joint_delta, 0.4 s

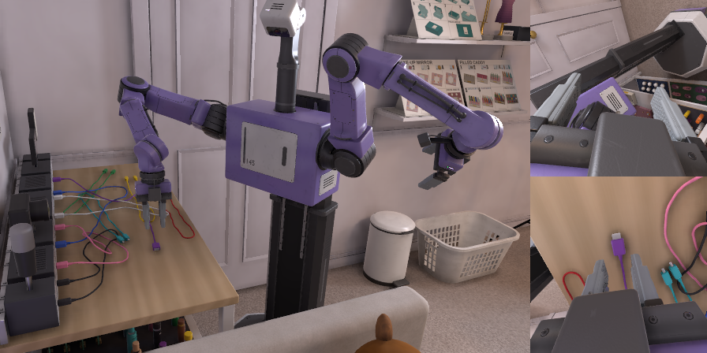R joints 123 57 51 128 -62 -75 30, 412 -179 76, 8 12 -99, 82 -57 0, 33. L joints 157 -6 -90 124 31 -119 63, 34 438 304, -47 -57 -67, 69 24 -69, 94. Torso joints 685. Base. Camera 1177 722 675, -77 -53 -36, -59 81 5

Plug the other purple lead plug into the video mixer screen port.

R416467486475398570502500 L500501500501499502499500 B500500500
